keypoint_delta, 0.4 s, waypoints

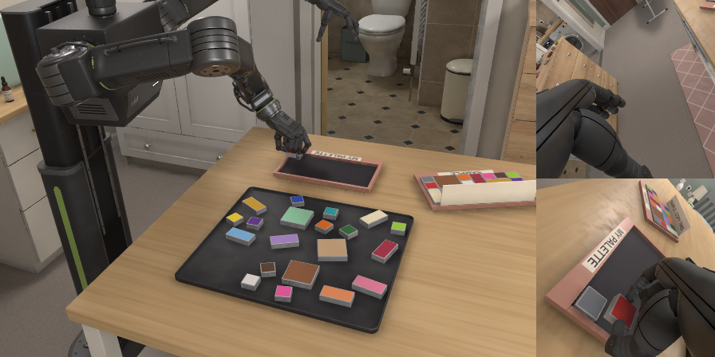R 32 615 1169, 1 100 0, 92 -1 -40, 13, tips 14 21 91, 15 57 92, 5 38 53, -9 36 47, -18 36 43. L 171 405 1447, 0 100 0, -100 0 3, 81, tips 13 10 103, 18 -89 104, 3 -90 105, -11 -90 102, -24 -88 86. Base. Camera 1496, -2 50 86, 100 5 0

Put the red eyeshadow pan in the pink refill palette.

R500515498512499494487499505t501506498i501493497m500500501r500500500l500500500 L500500500 B500500500
